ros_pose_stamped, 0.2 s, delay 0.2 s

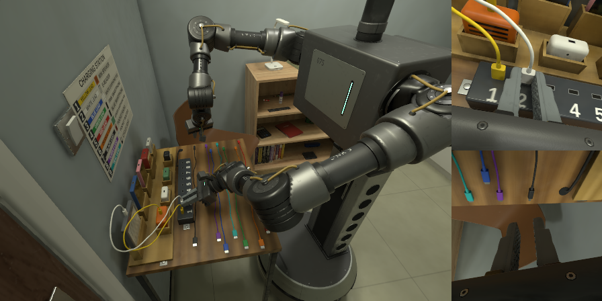R 498 -341 124, 7 -50 -87, 99 14 0, 18. L 614 -36 56, 86 -12 -49, -14 -99 0, 15. Base. Camera 596 525 728, -20 -75 -63, -96 29 -4
right_pose: {position: {x: 0.4978, y: -0.3408, z: 0.1240}, orientation: {x: 0.632, y: 0.730, z: -0.169, w: 0.197}}
right_gripper: {position: 0.0177}
left_pose: {position: {x: 0.6145, y: -0.0363, z: 0.0562}, orientation: {x: 0.861, y: -0.060, z: 0.503, w: 0.034}}
left_gripper: {position: 0.0147}
base: {forward: 0.0000, left: 0.0000, turn_left: 0.000}

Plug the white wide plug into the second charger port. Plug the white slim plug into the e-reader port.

right_pose: {position: {x: 0.4991, y: -0.3411, z: 0.1232}, orientation: {x: 0.632, y: 0.730, z: -0.169, w: 0.197}}
left_pose: {position: {x: 0.6152, y: -0.0364, z: 0.0457}, orientation: {x: 0.864, y: -0.061, z: 0.499, w: 0.034}}
left_gripper: {position: 0.0000}
